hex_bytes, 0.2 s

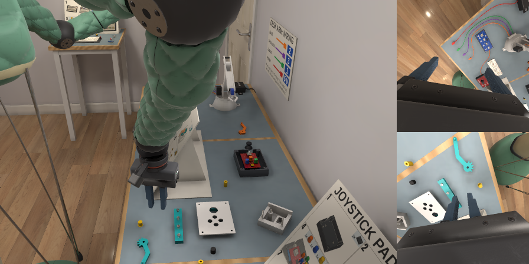R -104 607 702, 1 100 0, -99 1 17, 22. L -148 384 1672, 1 100 1, 70 1 -71, 110. Base. Camera 1503, 0 49 87, 100 0 0

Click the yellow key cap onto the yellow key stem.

7BA9D18AE8047FD5EECD38047FC805800800800000800800800
